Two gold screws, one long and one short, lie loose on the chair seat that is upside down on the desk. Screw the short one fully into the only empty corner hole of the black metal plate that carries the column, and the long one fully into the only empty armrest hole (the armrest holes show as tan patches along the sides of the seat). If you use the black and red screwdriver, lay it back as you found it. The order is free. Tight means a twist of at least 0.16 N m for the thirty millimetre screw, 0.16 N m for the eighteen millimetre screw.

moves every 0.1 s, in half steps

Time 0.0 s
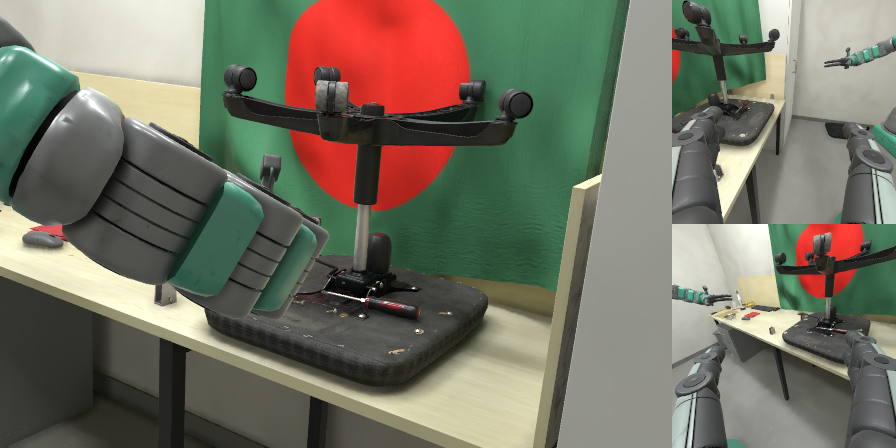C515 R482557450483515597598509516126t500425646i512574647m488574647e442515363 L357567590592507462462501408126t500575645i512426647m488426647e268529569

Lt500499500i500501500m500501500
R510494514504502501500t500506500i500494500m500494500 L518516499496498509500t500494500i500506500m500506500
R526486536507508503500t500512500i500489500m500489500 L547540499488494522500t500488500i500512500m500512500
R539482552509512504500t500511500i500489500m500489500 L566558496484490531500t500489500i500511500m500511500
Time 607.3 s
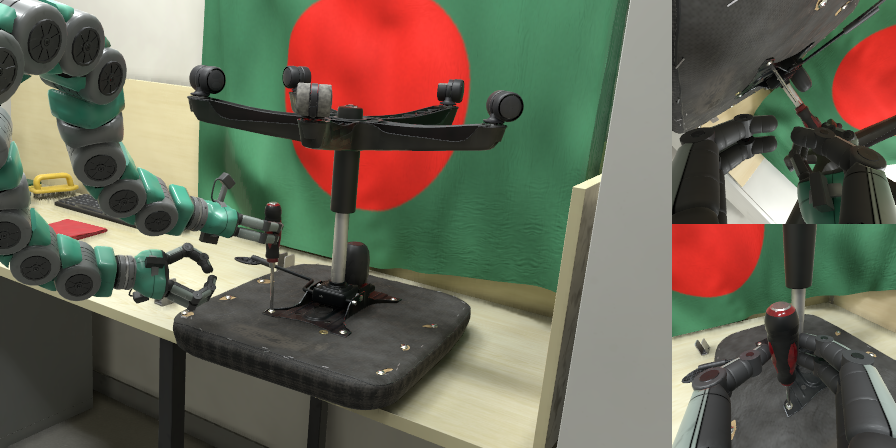C515 R477592579578526556558501419025t500479644i512521646m488521646e415520507 L454612563589513544473437573012t500515629i512486630m488486630e378547508

R506494503
R506490503500498498500
R508486502502486498500
R508486500502472498500e532488463
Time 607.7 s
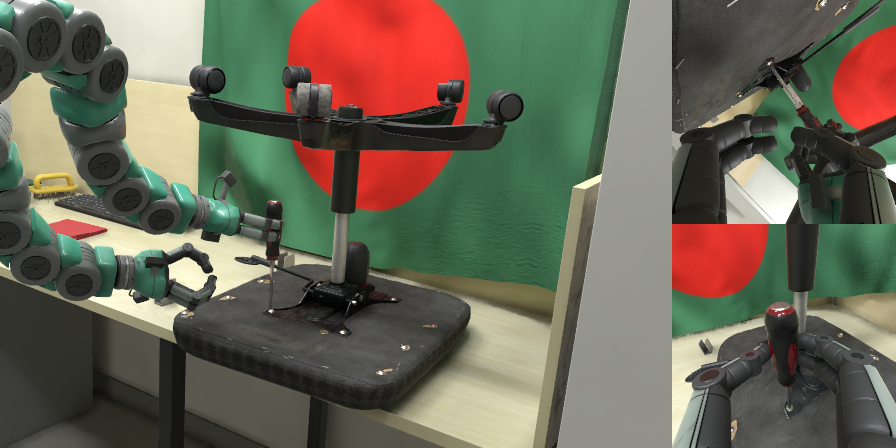C515 R477591579575526561563501422025t500479644i512521646m488521646e416519506 L454612563589513544473437573012t500515629i512486630m488486630e378547508

R509490496502460498500e544486453
R511494496500452498500e555490449
R511496494500448500500e567492446
R511498494500446500500e577496448
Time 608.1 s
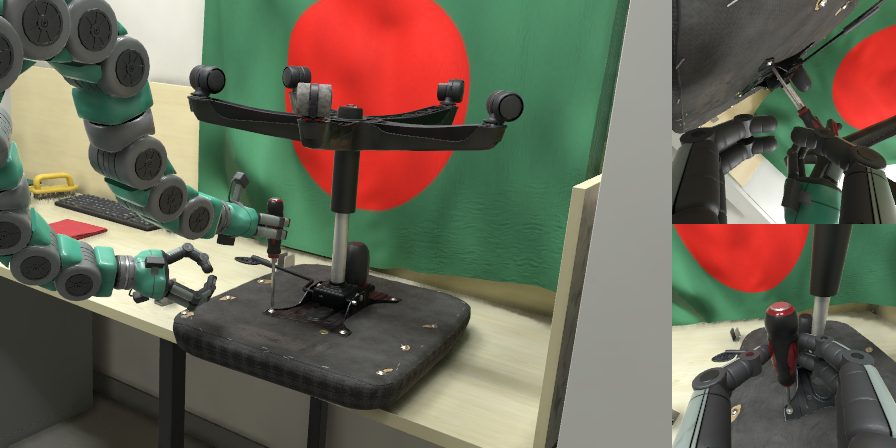C515 R478590579555525580582501443025t500479644i512521646m488521646e426517496 L454612563589513544473437573012t500515629i512486630m488486630e378547508

R511498496500446500500e584502453
R513498496500446500500e583506463
R513498496500442500500e587512470
R513500496500438502500e599520474
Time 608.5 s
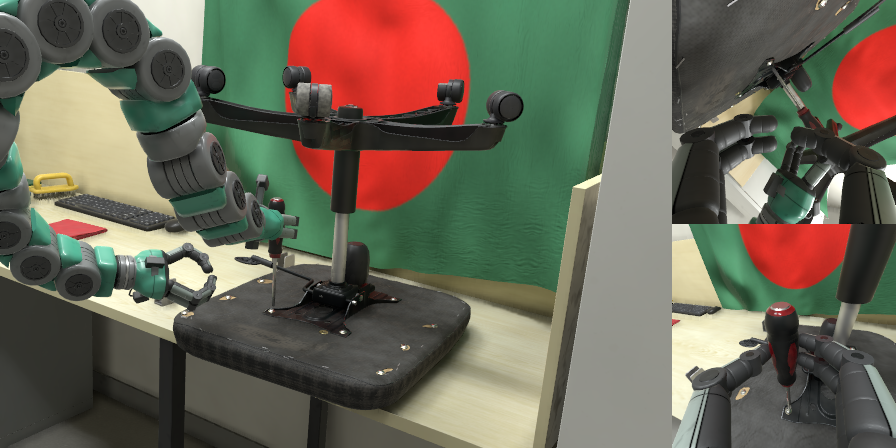C515 R480590578517526595598501482025t500479644i512521646m488521646e442518488 L454612563589513544473437573012t500515629i512486630m488486630e378547508

R513500498502436502500
R511502498500438500500
R508502500500440500500
R508502502502440500500e605550492
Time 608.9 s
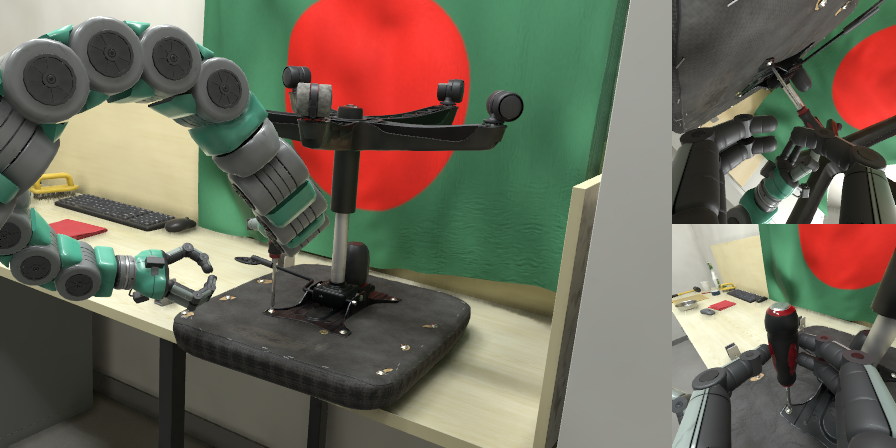C515 R481590578477527594597501524025t500479644i512521646m488521646e462524486 L454612563589513544472437573012t500515629i512486630m488486630e378547508

R508502502502444502500e610556491
R508502500502448502500e603558493
R510502502502452500500e591564501
R513516498500450500500e589584513 L500500502
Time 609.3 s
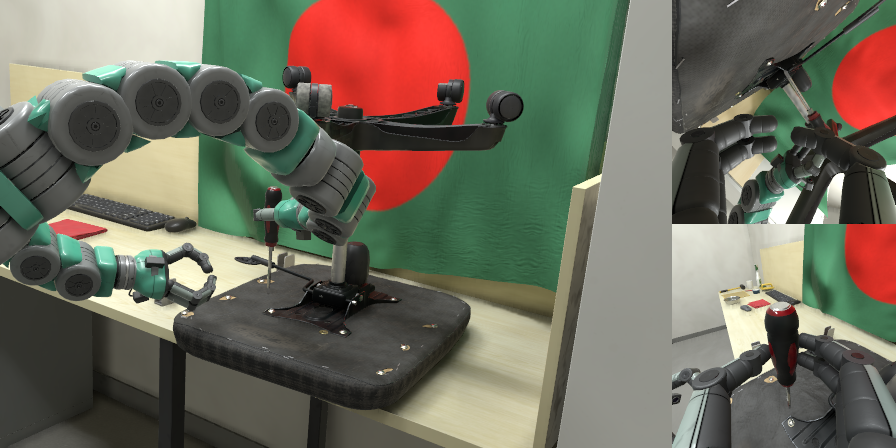C515 R479585581453524585587501549025t500479644i512521646m488521646e478530485 L454612563589513544473437573012t500515629i512486630m488486630e378547508

R527544487496448499500e594612520
R525544485494462499500e568592515
L500500500
R491508496
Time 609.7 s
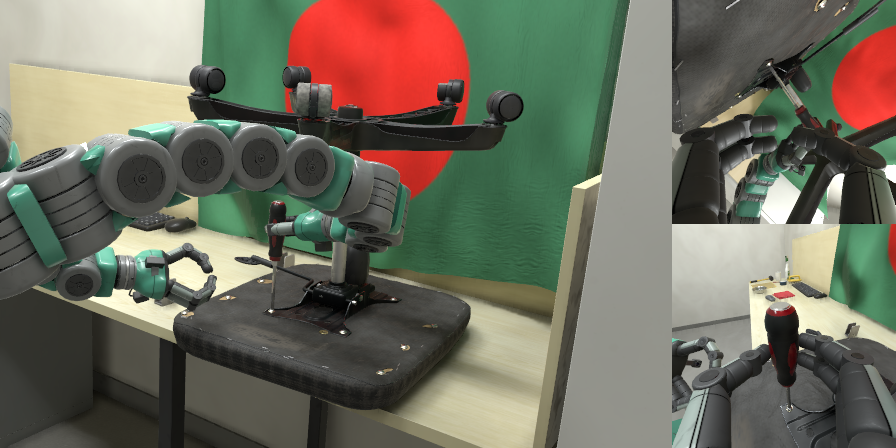C515 R482591579433526570573502569025t500479644i512521646m488521646e491545488 L454612564589513544472437573012t500515629i512486630m488486630e378547508

hold
R502498498 L500500500
hold
R502498500 L500500500
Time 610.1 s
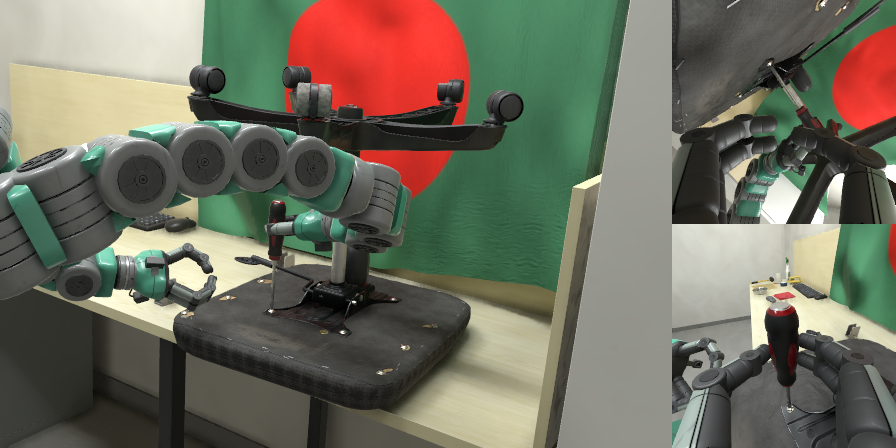C515 R482591579434526570573502568025t500479644i512521646m488521646e491545487 L454612564589513544473437573012t500515629i512486630m488486630e378547508

hold
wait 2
R500502502
R498502502
hold
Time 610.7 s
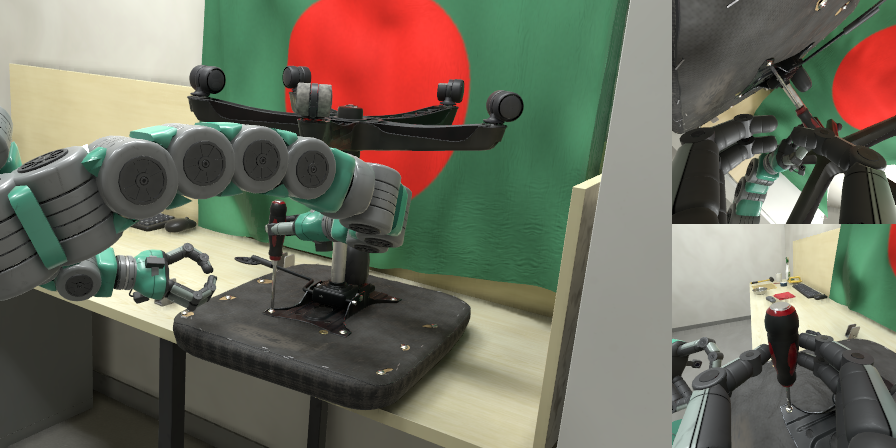C515 R482591579434526570573502568025t500479644i512521646m488521646e491546487 L454612564589513544473437573012t500515629i512486630m488486630e378547508

R500500500
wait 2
R500502500
hold
R500502500
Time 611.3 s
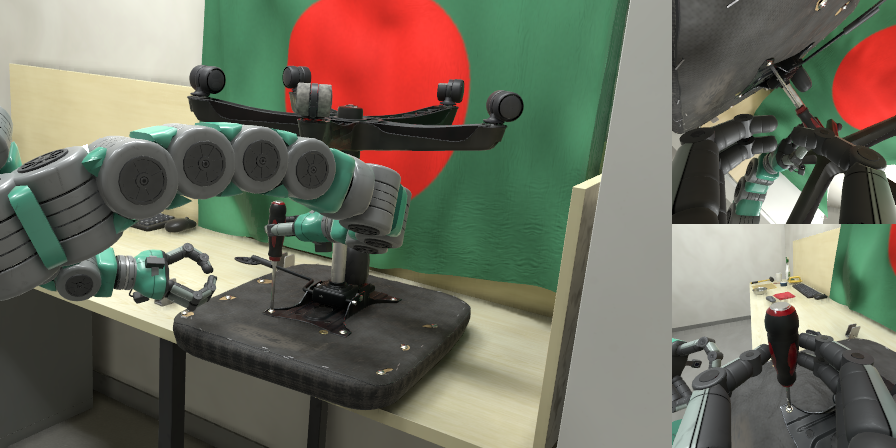C515 R482592579434526570573502568025t500479644i512521646m488521646e491546487 L454612564589513544473437573012t500515629i512486630m488486630e378547508

R500502500
hold
hold
hold
R500502500500502500500
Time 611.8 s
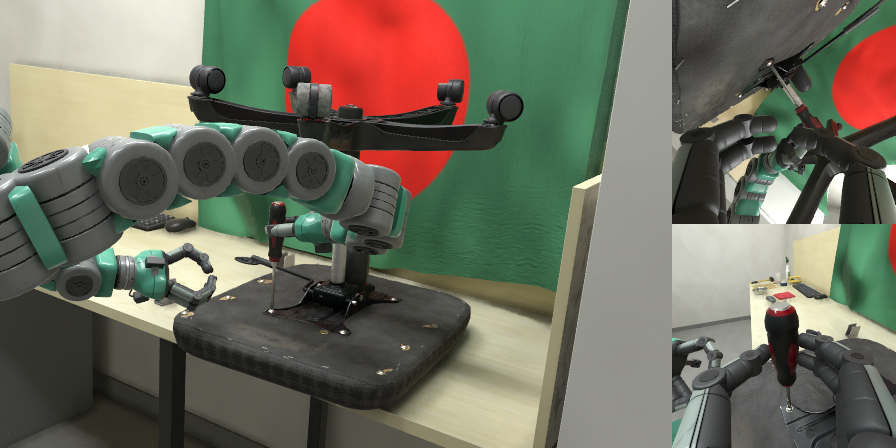C515 R482592579434526570573502568025t500479644i512521646m488521646e491546487 L454612564589513544473437573012t500515629i512486630m488486630e378547508

R498504498500504500500
R498502498500510500500
R498500498500518500500
R496500499500524500500
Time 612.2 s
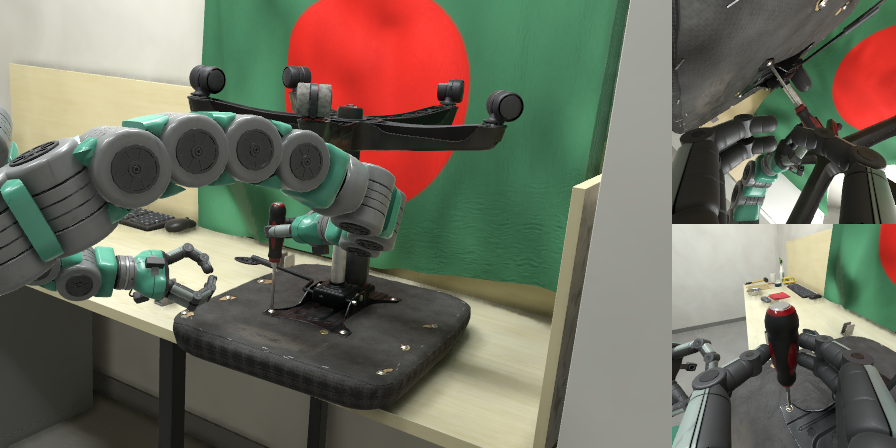C515 R482592579439525575578502563025t500479644i512521646m488521646e488542486 L454612564589513544473437573012t500515629i512486630m488486630e378547508

R494500497500530500500
R494500497498536500500
R491500496498542500500
R493500497498548498500
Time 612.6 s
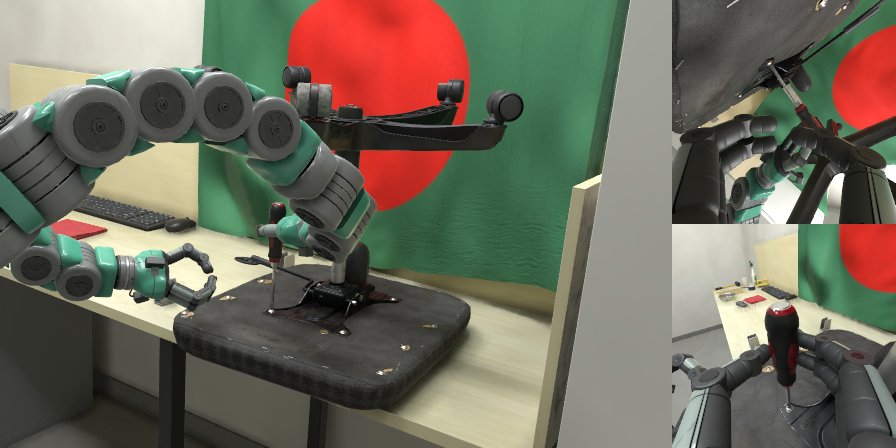C515 R482592578455525586589502546025t500479644i512521646m488521646e477532484 L454612564589513544473437573012t500515629i512486630m488486630e378547508

R491500496500552498500
R490498498500554498500
R488498500500556500500
R487498502498554500500
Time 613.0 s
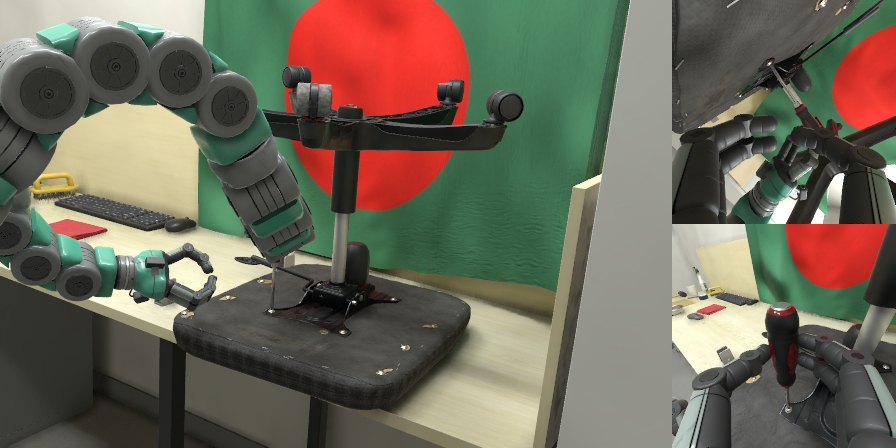C515 R481592578490525596599501510025t500479644i512521646m488520645e464524478 L454612564589513544473437573012t500515629i512486630m488486630e378547508

R485498501498552500500
R487500504498548500500e439490509
R489500502498546500500
R493502503500546500500
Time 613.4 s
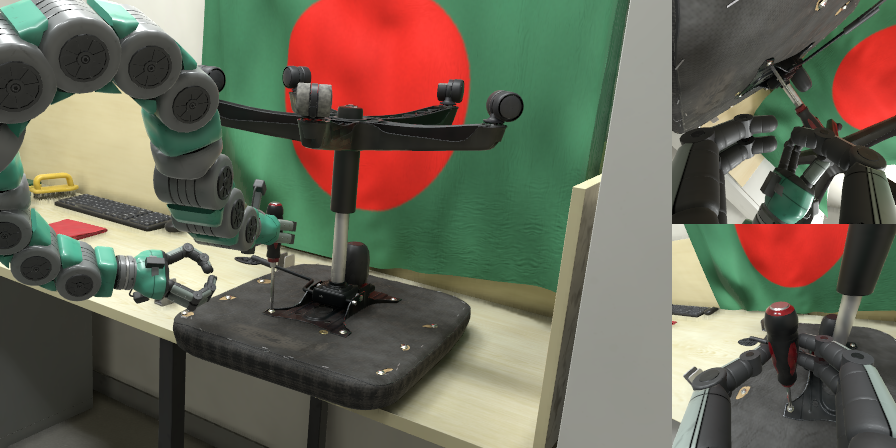C515 R478592578528526593596502471025t500479644i512521646m488521646e451522479 L454612564589512544473437573012t500515629i512486630m488486630e378547508

R497502506500548500500
R497502506500550500500
R495500505500550500500
R497500506500548498500
